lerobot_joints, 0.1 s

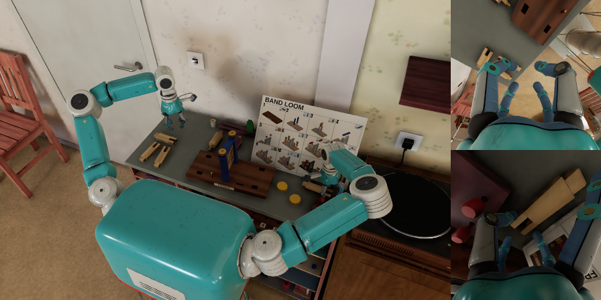R joints 99 68 -107 91 106 -67 43, 517 -355 31, 0 -2 -100, 99 -12 1, 40, tips 0 -27 123, 98 0 106, 0 26 123, -44 0 123. L joints 120 70 -91 99 -60 93 -46, 451 254 258, 0 0 -100, -14 -99 0, 42, tips 0 27 123, 27 0 123, 0 -28 123, -28 0 123. Torso joints 324. Base. Camera -346 -400 1125, 61 34 -72, 41 -91 -8
{"right_j1.pos": 98.9, "right_j2.pos": 68.3, "right_j3.pos": -106.6, "right_j4.pos": 90.6, "right_j5.pos": 105.8, "right_j6.pos": -66.6, "right_j7.pos": 42.8, "right_grip.pos": 32, "right_thumb_x.pos": 0.0, "right_thumb_y.pos": -26.8, "right_thumb_z.pos": 123.3, "right_index_x.pos": 98.1, "right_index_y.pos": 0.0, "right_index_z.pos": 106.3, "right_middle_x.pos": 0.0, "right_middle_y.pos": 26.5, "right_middle_z.pos": 123.3, "right_ring_x.pos": -44.4, "right_ring_y.pos": 0.0, "right_ring_z.pos": 123.0, "left_j1.pos": 120.1, "left_j2.pos": 70.2, "left_j3.pos": -91.1, "left_j4.pos": 98.8, "left_j5.pos": -60.3, "left_j6.pos": 93.1, "left_j7.pos": -46.1, "left_grip.pos": 33, "left_thumb_x.pos": 0.0, "left_thumb_y.pos": 27.3, "left_thumb_z.pos": 123.1, "left_index_x.pos": 27.4, "left_index_y.pos": 0.0, "left_index_z.pos": 122.9, "left_middle_x.pos": 0.0, "left_middle_y.pos": -27.7, "left_middle_z.pos": 122.9, "left_ring_x.pos": -27.6, "left_ring_y.pos": 0.0, "left_ring_z.pos": 122.9, "t1.pos": 324.2, "forward.pos": 0.0, "left.pos": 0.0, "turn_left.pos": 0.0}

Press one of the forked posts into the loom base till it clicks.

{"right_j1.pos": 97.6, "right_j2.pos": 67.5, "right_j3.pos": -106.8, "right_j4.pos": 90.4, "right_j5.pos": 104.9, "right_j6.pos": -65.4, "right_j7.pos": 43.3, "right_grip.pos": 32, "right_thumb_x.pos": 0.0, "right_thumb_y.pos": -26.1, "right_thumb_z.pos": 122.9, "right_index_x.pos": 97.6, "right_index_y.pos": 0.0, "right_index_z.pos": 106.5, "right_middle_x.pos": 0.0, "right_middle_y.pos": 26.4, "right_middle_z.pos": 123.3, "right_ring_x.pos": -44.4, "right_ring_y.pos": 0.0, "right_ring_z.pos": 123.1, "left_j1.pos": 120.1, "left_j2.pos": 70.2, "left_j3.pos": -91.1, "left_j4.pos": 98.9, "left_j5.pos": -60.2, "left_j6.pos": 93.1, "left_j7.pos": -46.1, "left_grip.pos": 33, "left_thumb_x.pos": 0.0, "left_thumb_y.pos": 27.8, "left_thumb_z.pos": 123.2, "left_index_x.pos": 27.8, "left_index_y.pos": 0.0, "left_index_z.pos": 123.0, "left_middle_x.pos": 0.0, "left_middle_y.pos": -28.0, "left_middle_z.pos": 123.0, "left_ring_x.pos": -27.2, "left_ring_y.pos": 0.0, "left_ring_z.pos": 122.9, "t1.pos": 324.2, "forward.pos": 0.0, "left.pos": 0.0, "turn_left.pos": 0.0}
